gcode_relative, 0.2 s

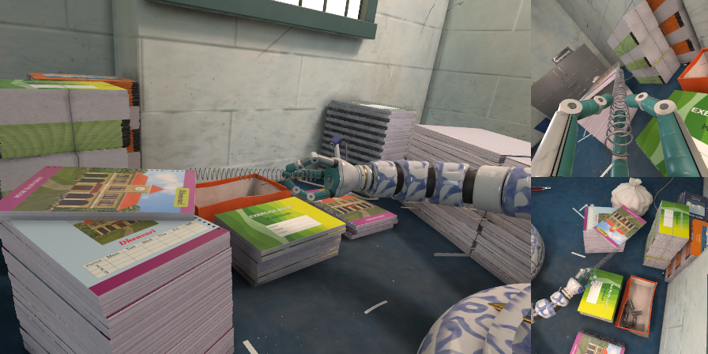R 648 -4 244, 47 88 0, 31 -16 -94, 19, tips 0 -19 146, 15 9 145, -14 8 145. Camera 140 490 480, 73 -61 -33, -61 -78 9

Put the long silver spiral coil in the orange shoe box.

G91 G1 X0.3 Y-0.8 Z0.2 A-10.7 B-19.1 C1.8 S3.8
